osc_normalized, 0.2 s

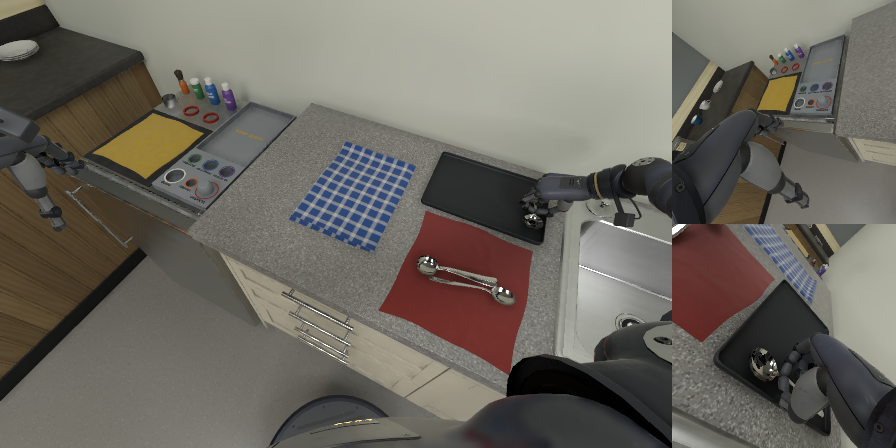R 463 -617 12, 15 -1 -99, 63 77 9, 0, tips 18 37 105, 20 52 107, 6 43 72, -10 40 63, -21 39 57. L 526 311 265, 0 0 -100, -100 0 0, 96, tips 15 12 123, 21 -106 124, 4 -106 125, -13 -107 122, -28 -104 102. Base. Head -14 54. Camera 121 -18 616, 57 -14 -81, -24 -97 0

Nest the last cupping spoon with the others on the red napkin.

[0.001, -0.001, 0.056, 0.000, 0.000, 0.000, 1.00, 0.000, 0.000, 0.000, -0.004, -0.001, 0.009, 0.001, 0.001, -0.015, 0.000, 0.000, -0.015, 0.000, 0.007, -0.014, 0.000, 0.000, 0.000, 0.000, 0.000, 0.000, -1.00, 0.000, 0.000, 0.000, 0.000, 0.000, 0.000, 0.000, 0.000, 0.000, 0.000, 0.000, 0.000, 0.000, 0.000, 0.000, 0.000, 0.000, 0.000, 0.000, 0.000]
